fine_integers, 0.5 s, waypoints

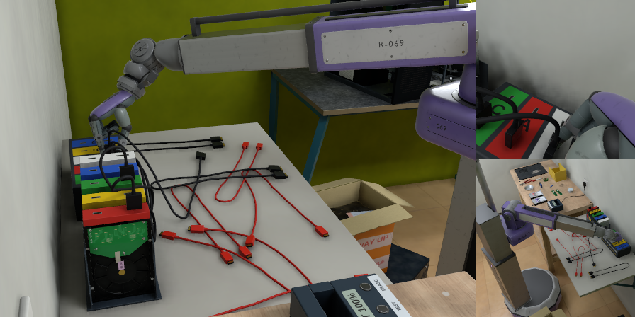R 587 -549 93, 10 36 -93, 97 -24 1, 0, tips 19 34 121, 16 66 123, 7 33 70, -8 29 64, -17 31 56. Base. Camera 992 511 604, -52 -74 -43, -82 57 2
58744,-54881,9305,-22678,-17716,-4481,19,1886,3410,12084,1584,6595,12272,697,3262,6979,-771,2898,6368,-1721,3105,5646,0,0,0

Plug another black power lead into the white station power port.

58516,-54738,8473,-22629,-17694,-4371,0,2203,7238,9681,2393,2156,10095,695,3262,6958,-814,2917,6353,-1639,3117,5619,33,-32,0
